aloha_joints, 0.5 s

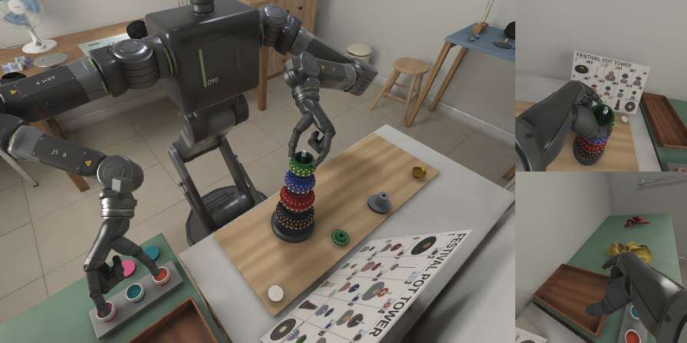R joints 80 89 -97 127 19 -72 157, 446 -463 995, 73 10 -67, 13 -99 0, 58, tips 15 -3 124, 15 97 125, 6 44 74, -10 41 66, -21 39 59. L joints 66 31 -65 130 28 -83 120, 443 -18 1076, 24 -70 -67, -94 -33 0, 31, tips 14 -15 124, 14 -77 126, 6 -45 63, -10 -43 56, -22 -41 51. Torso joints 323. Base. Camera 741 -383 1515, -55 41 -73, 61 79 -1
[1.144, 0.545, -1.131, 2.263, 0.496, -1.454, 2.102, 0.32, 0.014, -0.015, 0.124, 0.014, -0.077, 0.126, 0.006, -0.045, 0.063, -0.010, -0.043, 0.056, -0.022, -0.041, 0.051, 1.393, 1.547, -1.692, 2.214, 0.324, -1.258, 2.745, 0.61, 0.015, -0.003, 0.124, 0.015, 0.097, 0.125, 0.006, 0.044, 0.074, -0.010, 0.041, 0.066, -0.021, 0.039, 0.059, 0.323, 0.000, 0.000, 0.000]

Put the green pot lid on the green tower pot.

[1.149, 0.608, -1.087, 2.320, 0.549, -1.470, 2.095, 0.47, 0.014, -0.006, 0.124, 0.014, -0.088, 0.126, 0.006, -0.043, 0.070, -0.010, -0.040, 0.061, -0.021, -0.040, 0.056, 1.393, 1.547, -1.692, 2.215, 0.324, -1.259, 2.745, 0.61, 0.015, -0.003, 0.124, 0.015, 0.097, 0.125, 0.006, 0.044, 0.074, -0.010, 0.041, 0.067, -0.021, 0.039, 0.059, 0.323, 0.000, 0.000, 0.000]
